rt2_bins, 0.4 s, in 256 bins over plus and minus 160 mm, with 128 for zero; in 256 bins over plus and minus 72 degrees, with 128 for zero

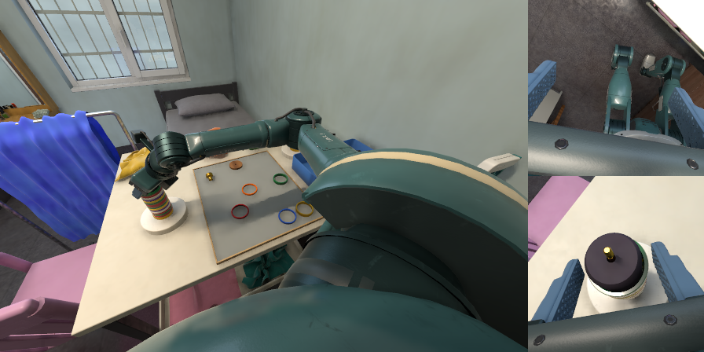R 562 -128 146, 67 23 -71, 34 -94 1, 67. L 351 225 343, 0 0 -100, 0 -100 0, 110. Base. Head -50 41. Camera 84 -65 488, 49 -58 -65, -76 -65 0

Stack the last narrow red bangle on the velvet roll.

0 104 119 131 128 128 129 100 128 128 128 128 128 128 0 128 128 128 128 128
